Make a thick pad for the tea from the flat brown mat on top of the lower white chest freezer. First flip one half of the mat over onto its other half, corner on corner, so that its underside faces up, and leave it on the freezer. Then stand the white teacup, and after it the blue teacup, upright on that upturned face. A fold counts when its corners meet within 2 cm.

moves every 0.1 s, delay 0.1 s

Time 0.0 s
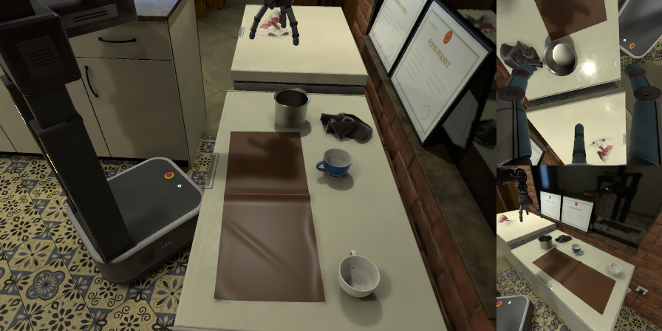C543 R526597519500600500435500576142t500418647i571541647m429541647e501536520

hold
R500500493500501500500t500506500i495497500m505497500
R499500482500502500500t500512500i490494500m510494500
R498500464500504500500i490494500m510494500
R497500448500506500500t500509499i491495499m509495499
R496500436500507500500t500506500i491495500m509495500
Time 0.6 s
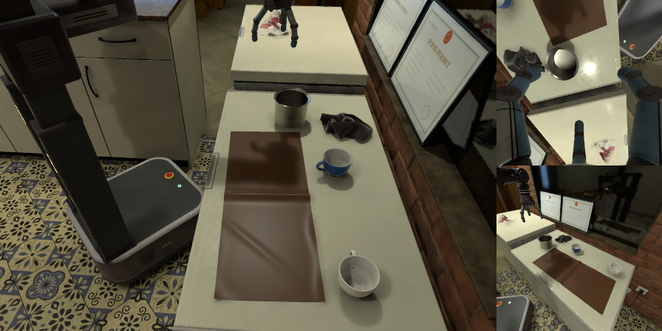C543 R525597512500600500437500578124t500430647i561535647m439535647e500536516

R496500431500508500500t500506500i490495500m510495500
R496500430500508500500t500506500i490494500m510494500
R496500430500508500500t500507500i490494500m510494500
R496500430499508500500t500507500i490494500m510494500
R495500430499508500500t500508500i490494500m510494500
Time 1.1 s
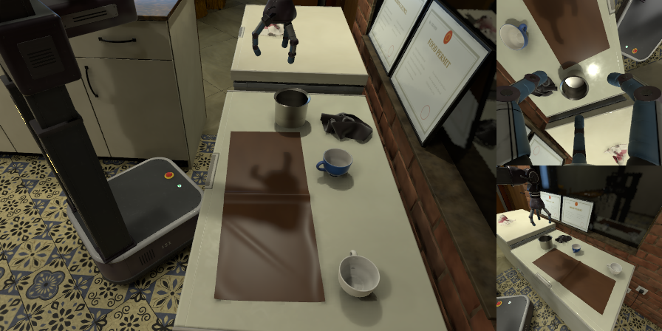C543 R523597484500600501446499584097t500439647i547527647m453527647e499536492

R496500430499508500500t500508500i496498500m504498500
R496500430499508500500t500509500i496498500m504498500
R496500430499508500500t500509500i497498500m503498500
R496500430499508500500t500509500
R495500430500508500500t500504500i493496499m507496499
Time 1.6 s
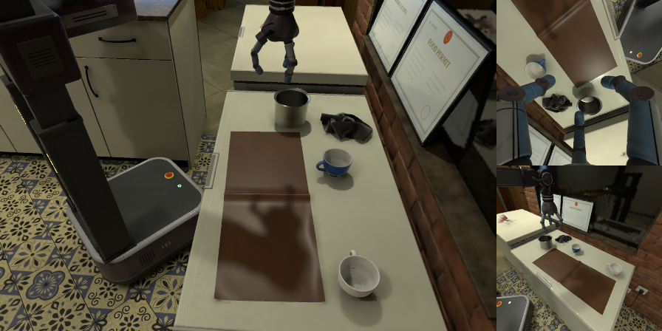C543 R521597454500600500457500590076t500452647i539523647m461523647e499536467

R496500430500508500500t500512497i482489495m518489495
R496500430500508500500t500503499i497498499m503498499
R496500430499508500500t500500501i504503501m496503501
R496500430499508500500t500496501
R495500430499508501500m494504501
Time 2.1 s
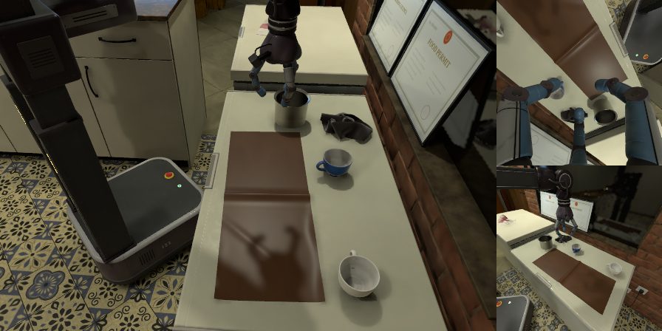C543 R519597425500600501468500595063t500458646i533519646m467519646e499536441

R496500431500508501500t500499500
R496500431500508500500i501500500
R496500430499508500500
R496500430499508500500
R496500430499508500500
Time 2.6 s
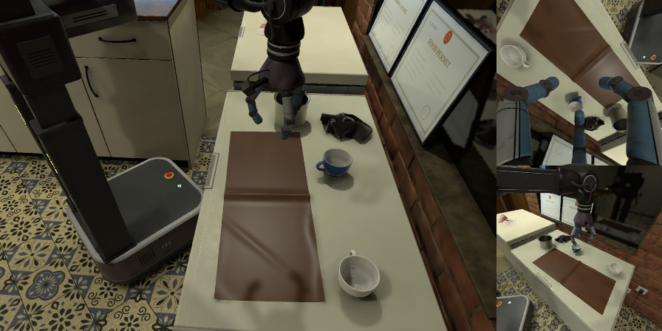C543 R517597395500600500479500598070t500457647i537521647m463522646e499536415

R496500430500508500500
R496500430500508500500
R495500430500508500500
R496500430499508500500
R496500430499508500500
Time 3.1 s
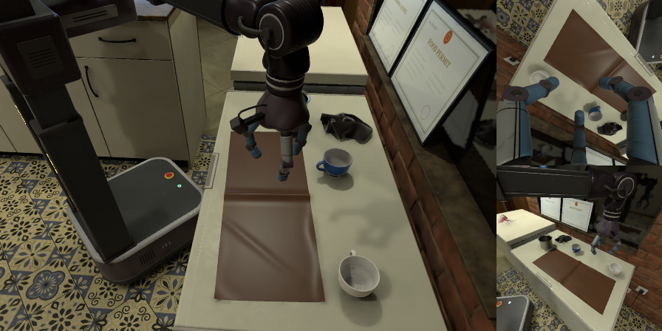C543 R515597366500600501490499600070t500457647i537521647m463522646e499536387

R496500433499507500500
R496500438500507500500
R497500448500506500500
R497500458500505500500
R498500473
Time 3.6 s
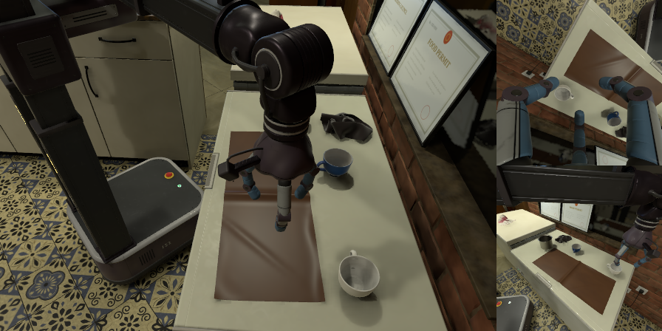C543 R514597340500600501501499600070t500457647i537521647m463522646e499536361

R499500486
hold
hold
hold
R500501500
R500504500e500504501
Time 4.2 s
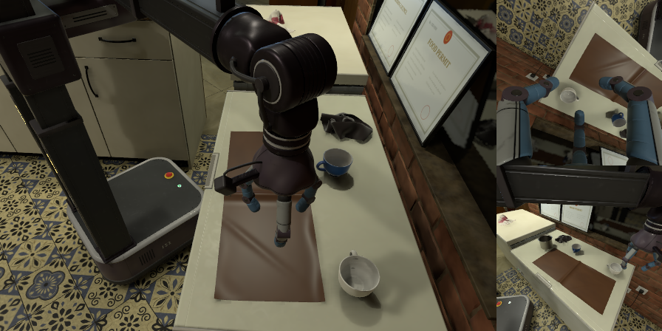C543 R513597334500600500502500600070t500457647i537521647m463522646e499536355

R500509500e500509501
R500514500e500514501
R500519500e500519501
R500524500e500523501
R500529500e500527501
